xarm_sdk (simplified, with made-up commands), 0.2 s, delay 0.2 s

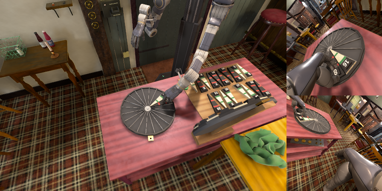R 335 -267 184, 0 0 -100, 100 0 0, 96, tips 15 -12 123, 21 106 124, 4 106 125, -13 107 122, -28 104 102. L 632 138 44, 1 -1 -100, -79 61 -2, 21, tips 15 -28 124, 24 -64 125, 6 -64 125, -10 -43 55, -22 -42 51. Base. Camera 1195 284 887, -49 -31 -82, -50 87 -3
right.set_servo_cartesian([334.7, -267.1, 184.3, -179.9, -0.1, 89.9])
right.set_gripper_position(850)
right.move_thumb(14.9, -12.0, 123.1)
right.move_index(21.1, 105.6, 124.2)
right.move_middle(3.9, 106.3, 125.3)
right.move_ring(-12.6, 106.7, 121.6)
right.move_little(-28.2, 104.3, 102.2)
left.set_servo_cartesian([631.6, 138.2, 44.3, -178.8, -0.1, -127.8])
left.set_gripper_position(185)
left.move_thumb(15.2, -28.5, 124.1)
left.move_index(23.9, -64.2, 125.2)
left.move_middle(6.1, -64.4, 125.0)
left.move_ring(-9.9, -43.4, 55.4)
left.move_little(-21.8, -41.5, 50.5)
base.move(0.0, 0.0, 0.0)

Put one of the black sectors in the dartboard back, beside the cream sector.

right.set_servo_cartesian([334.5, -266.9, 184.4, -180.0, -0.1, 89.9])
left.set_servo_cartesian([631.2, 138.2, 50.7, -178.8, -0.1, -127.9])
left.set_gripper_position(255)
left.move_thumb(15.0, -23.5, 124.3)
left.move_index(23.6, -69.0, 125.3)
left.move_middle(6.1, -69.1, 125.3)
left.move_ring(-10.0, -43.6, 55.3)
left.move_little(-21.4, -41.5, 50.4)
base.move(0.0, 0.1, 0.0)
